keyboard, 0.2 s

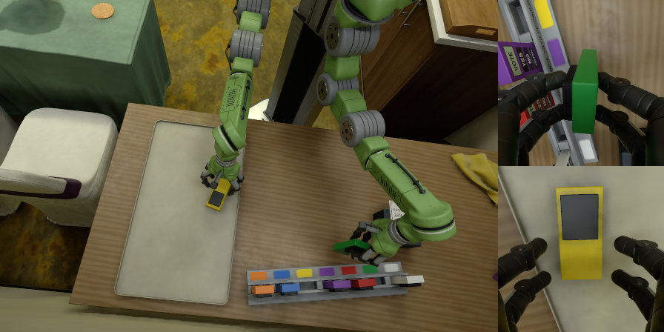R -1 920 304, -7 98 -18, -94 0 34, 61, tips 19 -38 146, 18 39 147, -18 39 146, -18 -39 146. L 399 827 96, -21 97 -12, 24 17 95, 23, tips 18 19 146, 18 -20 146, -18 -20 146, -18 19 146. Base. Camera 981, 9 92 37, 100 -10 0

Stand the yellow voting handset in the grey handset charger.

R> f1 L> d50 r1 s18 i2 q8 l4 x15
